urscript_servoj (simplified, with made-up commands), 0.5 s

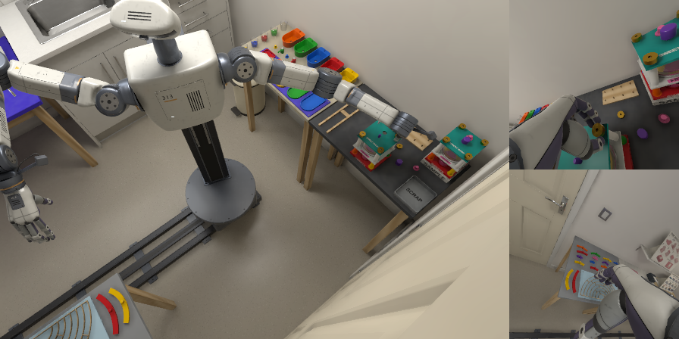R joints 41 123 -40 119 109 -47 8, 391 -488 405, 0 0 -100, 100 0 0, 96, tips 15 -12 123, 21 106 124, 4 106 125, -13 107 122, -28 104 102. L joints 20 64 -1 58 21 -102 100, 355 782 168, 0 0 -100, 69 -72 0, 23, tips 15 -27 124, 24 -64 125, 6 -65 125, -10 -40 66, -21 -39 60. Torso joints 788. Base. Camera 891 60 1276, -46 9 -88, 30 95 -6
right: servoj([0.7185, 2.1450, -0.7013, 2.0800, 1.9034, -0.8134, 0.1418])
right: rq_move(0)
right: set_thumb([0.015, -0.012, 0.123])
right: set_index([0.021, 0.106, 0.124])
right: set_middle([0.004, 0.106, 0.125])
right: set_ring([-0.013, 0.107, 0.122])
right: set_little([-0.028, 0.104, 0.102])
left: servoj([0.3558, 1.1109, -0.0162, 1.0088, 0.3748, -1.7791, 1.7522])
left: rq_move(193)
left: set_thumb([0.015, -0.027, 0.124])
left: set_index([0.024, -0.064, 0.125])
left: set_middle([0.006, -0.065, 0.125])
left: set_ring([-0.010, -0.040, 0.066])
left: set_little([-0.021, -0.039, 0.060])
set_torso([0.788])
set_base([0.000, 0.000, 0.0000])

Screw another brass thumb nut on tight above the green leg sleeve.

right: servoj([0.7183, 2.1434, -0.7010, 2.0780, 1.9042, -0.8142, 0.1407])
left: servoj([-0.1165, 1.1394, 0.3337, 1.2878, 0.4652, -1.5030, 1.3778])
left: rq_move(201)
left: set_thumb([0.015, -0.025, 0.124])
left: set_index([0.024, -0.062, 0.126])
left: set_middle([0.006, -0.058, 0.125])
left: set_little([-0.021, -0.039, 0.059])
set_base([0.000, 0.000, -0.0002])
